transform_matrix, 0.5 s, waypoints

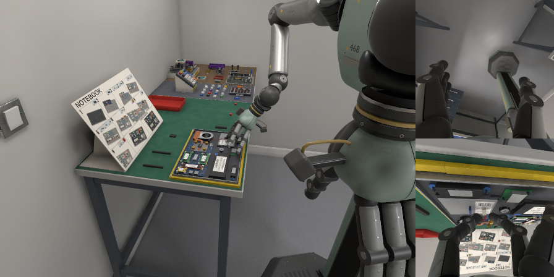R 353 -377 49, 60 -10 -79, 16 99 0, 13, tips 0 -16 145, 23 102 129, 0 15 147, -23 101 131. L 396 361 359, 0 0 -100, 1 -100 0, 126, tips 0 76 145, 23 -74 147, 0 -74 147, -23 -74 147. Base. Camera 592 545 620, -13 -84 -52, -99 15 0
right matrix: -0.782 0.157 0.603 0.353 0.124 0.988 -0.096 -0.377 -0.611 0.000 -0.792 0.049; gripper: 0.013; thumb: 0.000 -0.016 0.145; index: 0.023 0.102 0.129; middle: 0.000 0.015 0.147; ring: -0.023 0.101 0.131
left matrix: 1.000 0.008 0.000 0.396 0.008 -1.000 0.004 0.361 0.000 -0.004 -1.000 0.359; gripper: 0.126; thumb: 0.000 0.076 0.145; index: 0.023 -0.074 0.147; middle: 0.000 -0.074 0.147; ring: -0.023 -0.074 0.147
base: 0.000 0.000 0.000

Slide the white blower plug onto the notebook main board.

right matrix: -0.783 0.157 0.602 0.358 0.125 0.988 -0.095 -0.377 -0.610 0.001 -0.793 0.042; thumb: 0.000 -0.017 0.145; index: 0.023 0.103 0.129; middle: 0.000 0.014 0.147; ring: -0.023 0.103 0.129
left matrix: 1.000 0.008 0.000 0.396 0.008 -1.000 0.005 0.361 0.000 -0.005 -1.000 0.359
